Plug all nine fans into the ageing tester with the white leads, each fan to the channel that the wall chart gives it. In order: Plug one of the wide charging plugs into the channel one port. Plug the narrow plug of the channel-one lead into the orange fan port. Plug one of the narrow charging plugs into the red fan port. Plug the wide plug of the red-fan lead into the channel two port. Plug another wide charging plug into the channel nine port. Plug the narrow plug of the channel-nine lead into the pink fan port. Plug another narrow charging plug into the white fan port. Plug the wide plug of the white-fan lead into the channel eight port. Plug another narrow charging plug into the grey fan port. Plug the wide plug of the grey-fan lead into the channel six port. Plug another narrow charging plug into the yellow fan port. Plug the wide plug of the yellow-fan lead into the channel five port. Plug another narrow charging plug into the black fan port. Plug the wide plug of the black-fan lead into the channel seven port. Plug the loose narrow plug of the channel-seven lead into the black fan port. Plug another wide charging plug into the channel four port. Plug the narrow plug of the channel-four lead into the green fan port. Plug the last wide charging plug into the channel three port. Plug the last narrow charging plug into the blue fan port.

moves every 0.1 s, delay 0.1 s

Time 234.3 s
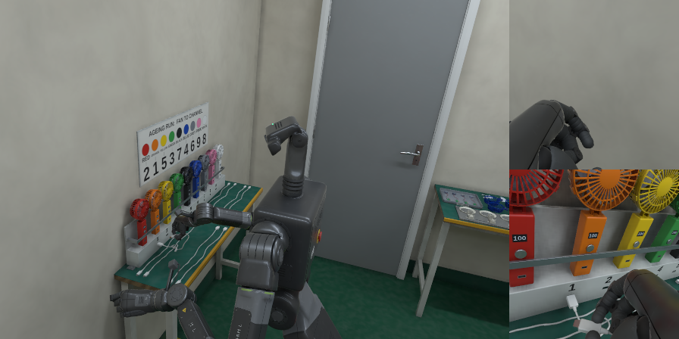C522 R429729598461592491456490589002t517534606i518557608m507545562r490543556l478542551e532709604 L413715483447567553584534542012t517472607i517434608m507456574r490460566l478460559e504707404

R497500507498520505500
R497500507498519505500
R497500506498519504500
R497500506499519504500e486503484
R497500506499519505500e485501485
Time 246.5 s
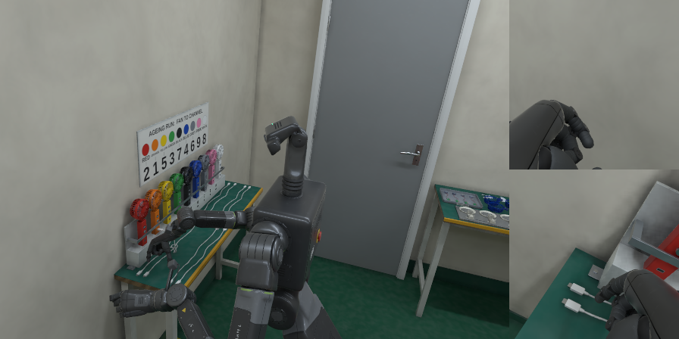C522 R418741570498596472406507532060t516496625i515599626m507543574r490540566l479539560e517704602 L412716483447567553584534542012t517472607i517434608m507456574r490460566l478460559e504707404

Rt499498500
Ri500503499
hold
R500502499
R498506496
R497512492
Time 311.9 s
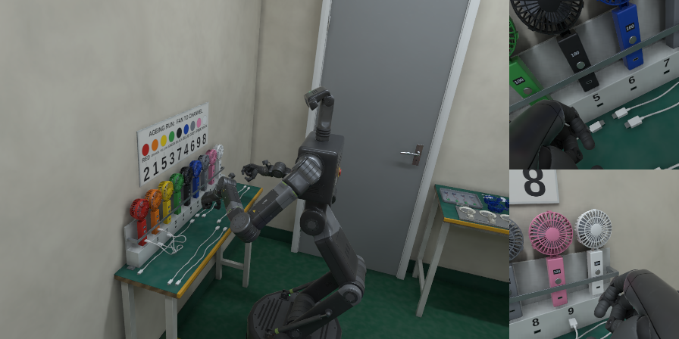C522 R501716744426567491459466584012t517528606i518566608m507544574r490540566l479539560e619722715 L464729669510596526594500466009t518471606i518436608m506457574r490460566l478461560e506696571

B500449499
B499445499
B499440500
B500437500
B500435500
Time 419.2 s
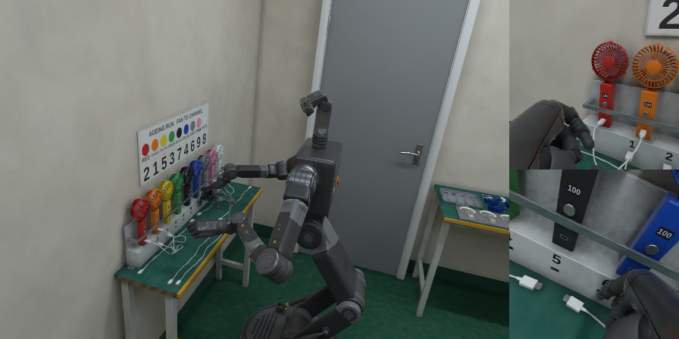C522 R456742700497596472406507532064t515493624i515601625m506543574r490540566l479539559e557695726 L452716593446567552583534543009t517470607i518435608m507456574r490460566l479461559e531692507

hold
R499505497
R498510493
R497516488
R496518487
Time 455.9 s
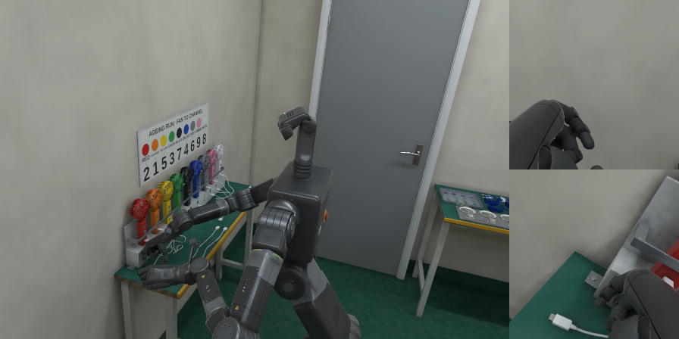C522 R412747574496596473402501521035t516513613i515584620m507543574r490540566l479539560e505692624 L424716514447567552584534542009t517470607i518435608m507456574r490460566l479461559e502692428

R494499506t501511496i501491491
Rt501511499i501491497
Rt501509500i501490500
Rt500498499i500498499l500500499
R496499505500498497500t500503497i501493496m500500498r500500498l500500498
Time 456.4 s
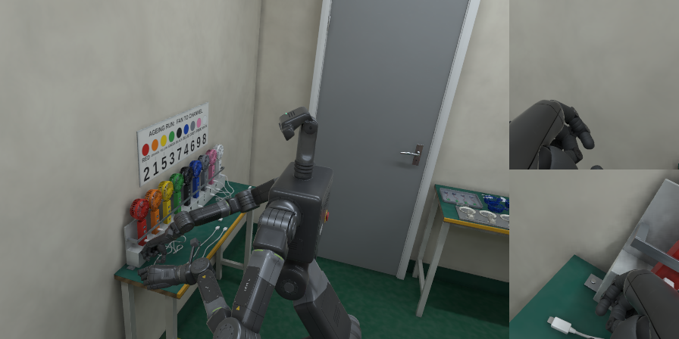C522 R412747574491596473402497521013t517528607i517568608m507543574r491540566l479539560e506693624 L424716514446566552584534542009t517470607i518435608m507456574r490460566l479461559e502692428

Rt501512494i502487493m500500497r500500497l501500497
R495500503498498497500t502518493i503483492m500500497r500500497
R494502501495498497500t502516494i502487495m500500497r500500497l501501497
R492506498491498498500t499492504i498508506m500500502r499500502l500500502
R490511494487498499500t499489505r499501504l500500502
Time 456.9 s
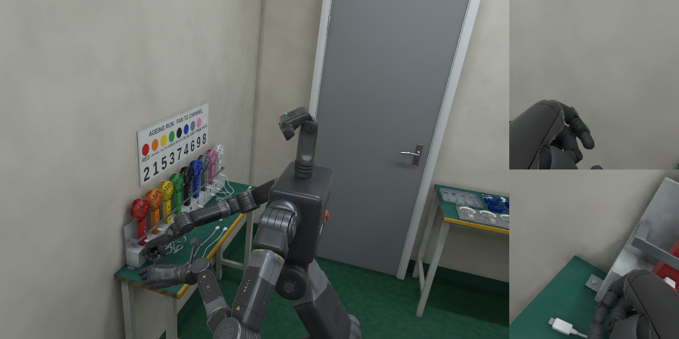C522 R411748573490595471402497521000t518541601i520554601m507543570r491540562l479540556e506694624 L424716514446566552584534542009t517470607i518435608m507456574r490460566l479461559e502692428

R490513494486498499500t499490505r499501505l500499503
R495513493487498499500t500496502m499501502r500501504
R497511496490499500500i499504501r500500501
R498511498m500500501l500500501
R498510499i499505501r500500499
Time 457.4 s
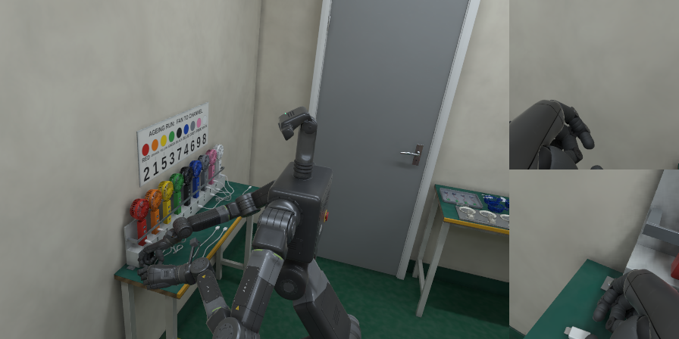C522 R408753569489588454402498520008t517530606i518562607m506544574r490540567l479539559e507696620 L424716514446566552584534542009t517470607i518435608m507456574r490460566l479461559e502692428

R498509500i499505501r500500499
R499509500499500498500
R499508501
R500508502
R501507503t499499502
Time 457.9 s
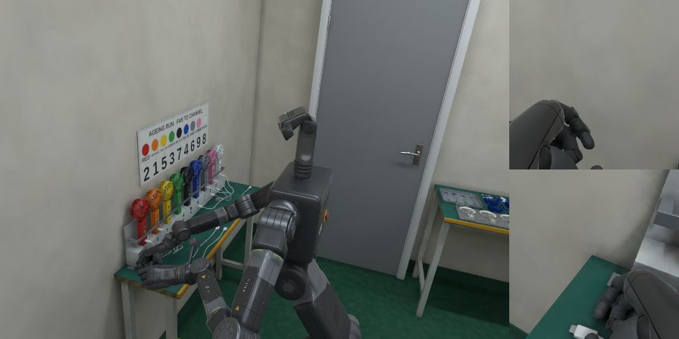C522 R407756567489587453402499519009t519531604i517565608m506543574r490540566l479539560e506697617 L424716514446566552584534542009t517470607i518435608m507456574r490460566l479461559e502692428

hold
Rt498498503
Rt498498504
R501504503t498497504i499500500
R501499503t497497504i500499500e499497504
R501492504501501499500t497496504
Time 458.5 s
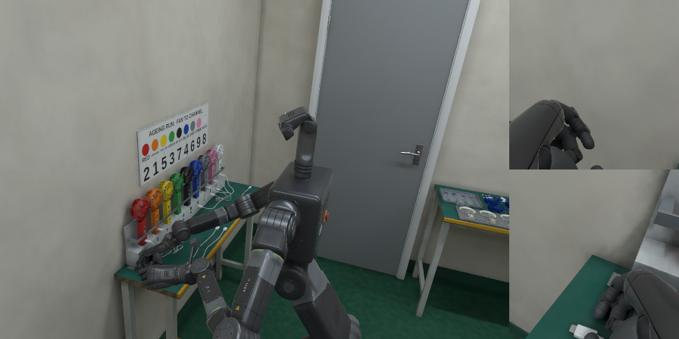C522 R407756567490588453402499519008t518531605i517565608m506543574r490540566l479539560e506697617 L424716514446566552584534542009t517470607i518435608m507456574r490460566l479461559e502692428

R503487507504501499500
R505483510508501498500t499499501
R506481515512501498500t501501499
R506481518514500498500t501502498
R505486515511500498500
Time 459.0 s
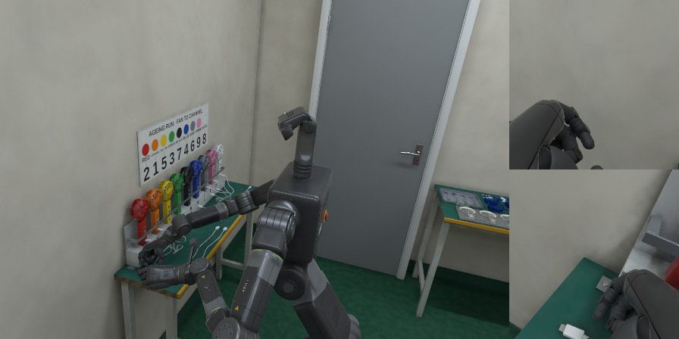C522 R409750572492593464402499520010t516528608i518563608m506543574r490540566l479539560e506694622 L424716514447567552584534542009t517470607i518435608m507456574r490460566l479461559e502692428

R503490509507501498500t501501499i499502500
Ri499502500
R501496503
R501496503501500500500
hold
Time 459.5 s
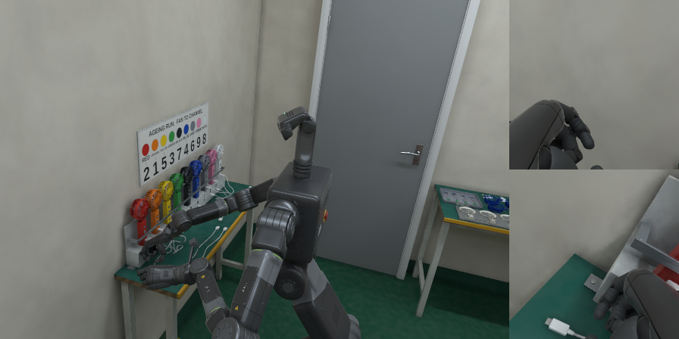C522 R411747575494596472402500520009t517530607i518564608m506543574r490540566l479539560e505692624 L424716514447567552584534542009t517470607i518435608m507456574r490460566l479461559e502692428

hold
R499501498
R498505493
R497511487
R496514484500499500500
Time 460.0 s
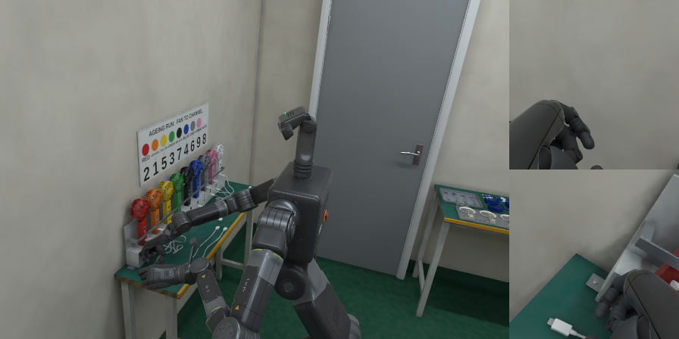C522 R410749573494596473402500520009t517530607i517565608m506543574r490540566l479539560e505692623 L424716514447567552584534542009t517470607i518435608m507456574r490460566l479461559e502692428

R497513487
R499510493
R501509497i500499500
R501508499
R501508499
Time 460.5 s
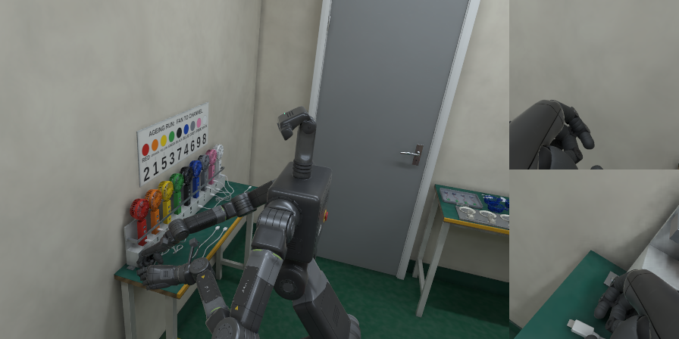C522 R409755568495596473402500519010t518530607i517565608m506543574r490540566l479539560e503694616 L424716514447567552584534542009t517470607i518435608m507456574r490460566l479461559e502692428

R501507499
R501504499
hold
hold
Rt500504500i501495500
hold
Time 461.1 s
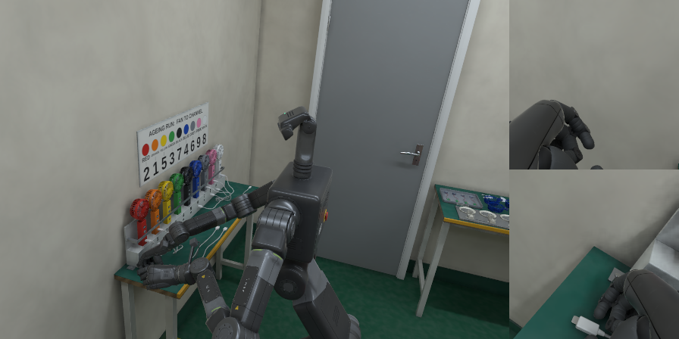C522 R409757568495596473402500519009t517530606i517565608m506543574r490540566l479539560e503695614 L424716514447567552584534542009t517470607i518435608m507456574r490460566l479461559e502692428

Rt500504500i501495500
Ri500495500
Rt500502500i500495500
Rt500499500i500499500
Rt500501499i500498498m500500499r500500499l500500499
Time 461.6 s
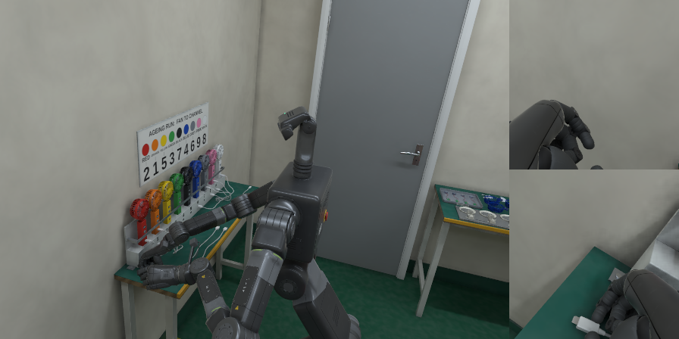C522 R409757568495596473402500519002t517533607i518558608m507543574r490540566l479539560e503695614 L424716514447567552584534542009t517470607i518435608m507456574r490460566l479461559e502692428

Rt501504498i501496497m500500497r500500497l500500497
Rt500505497i501494497l501500497
Rm500500497r500500497
Rt500505498m500500497r500500497l501501497
Rt500504499m500500497
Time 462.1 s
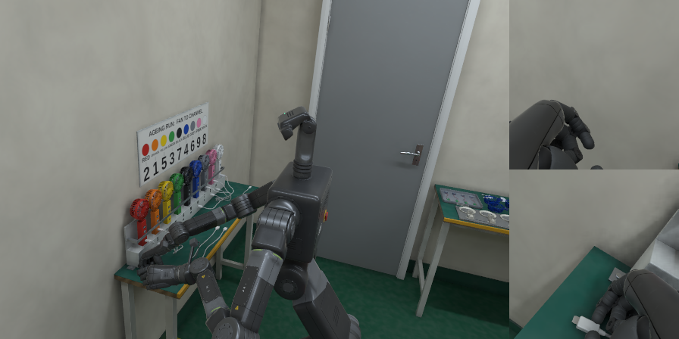C522 R409757568495596473402500519001t518534606i518558608m507543570r490540563l479539557e503695614 L424716514447567552584534542009t517470607i518435608m507456574r490460566l479461559e502692428

R500497501t500502499i501496499m500500497r500500497l500500498
R501491501m500500497r500500497l500500498
R502485501r500501498
R504482501500501500500m500501498l500501499e500495510
R511478500500504501500m500501499r500502499
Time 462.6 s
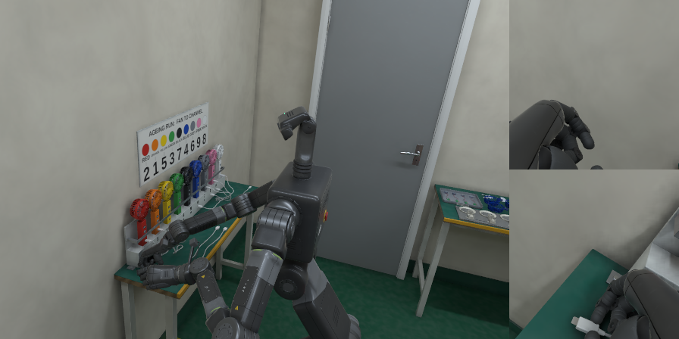C522 R409755568495596473402500519001t518534606i519557608m507543566r490540559l479540553e503694616 L424716514447567552584534542009t517470607i518435608m507456574r490460566l479461559e502692428

R522473500499509501500
R533467500499514502500
R540463500499517502500t500503499i500495498
R541463503499519503500t500504498i500495497m500500499r499500499l500501499
R539467509498519502500i501494497m500500498r499501498e517508512
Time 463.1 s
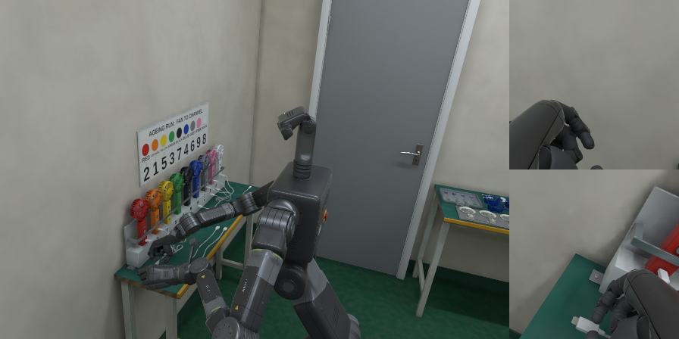C522 R420741568487596474407497536002t518534606i519557608m507544565r490542558l479541553e510697624 L424716514447567552584534542009t517470607i518435608m507456574r490460566l479461559e502692428

R533476517498520502500t500505497i501493496l500501498e515507511
R525485523499520502500t500506497m500501499e514507508
R518493528499521502500m500501499e514508506
R515498533499521502500e514507506
R513500535499520503500t501506497e515507507
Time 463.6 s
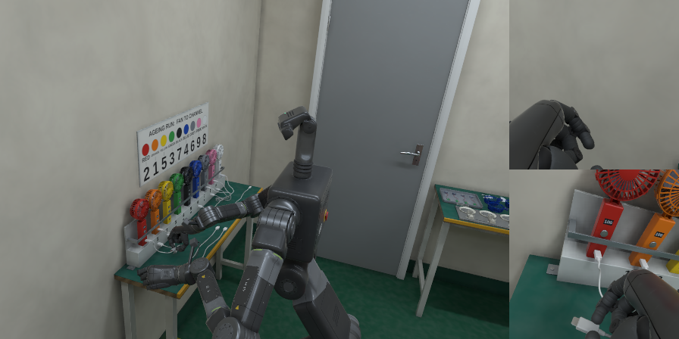C522 R435730576474594478425494566002t517534606i518557608m507545563r490543556l478542551e518701629 L424716514447567552584534542009t517470607i518435608m507456574r490460566l479461559e502692428

R513500536499520503500e514507507
R512500535499520502500e512505505
R510500535499521502500e511504504
R507500534499520503500
R504500534499520503500t500505498i501494496r500500499
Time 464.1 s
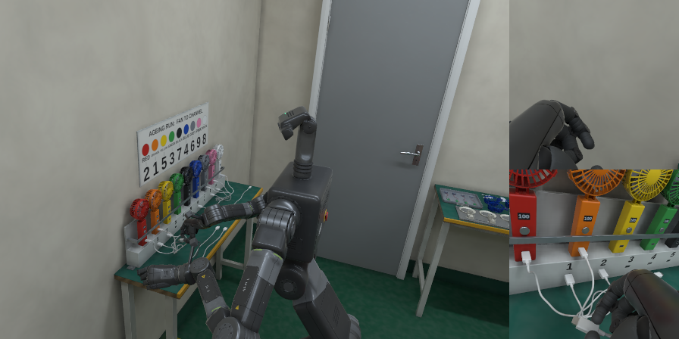C522 R441730594463592487453493588002t518534606i518557608m507545563r490543556l478542551e525704632 L424716514447566552584534542009t517470607i518435608m507456574r490460566l479461559e502692428

R501500533499521502500t500503499i501496497
R498500532499521502500t500502499i501496498m500499501r500500501l501500501
R494499531500520503500m500499502l501499502
R491500531499520503500r500499502e491498496
R488500530499520503500m500500502
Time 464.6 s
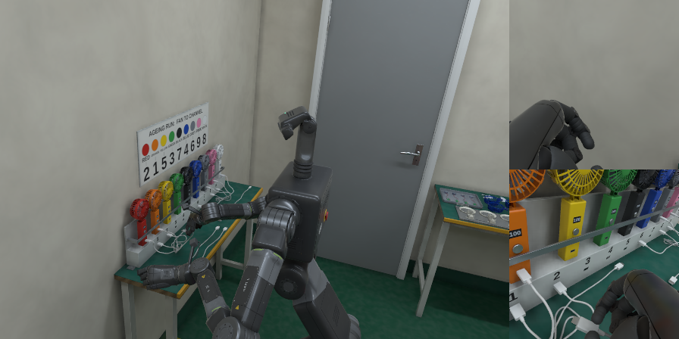C522 R440730611457590500487494599002t518534606i519557608m507544564r490543557l478542552e527706631 L424716514447567552584534542009t517470607i518435608m507456574r490460566l479461559e502692428

R487500529499520503500
R488501526499519503500
R488502524499518503500
R488505524500516502500
R486508525500515502500
